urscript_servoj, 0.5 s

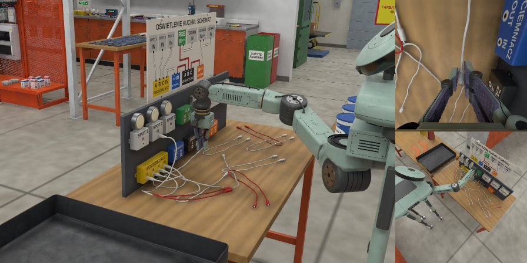R joints 53 107 -96 62 101 -93 99, 824 -265 84, 1 -12 -99, 100 -2 1, 11. Torso joints 576. Base. Camera 118 1287 729, 40 -86 -32, -90 -44 3
servoj([0.9252, 1.8747, -1.6771, 1.0810, 1.7623, -1.6296, 1.7295])
rq_move(232)
set_torso([0.576])
set_base([0.000, 0.000, 0.0000])

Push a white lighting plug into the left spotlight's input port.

servoj([1.0352, 2.0115, -1.4932, 1.3594, 1.8631, -1.7069, 1.4333])
rq_move(255)
set_torso([0.577])
set_base([0.000, 0.000, -0.0003])
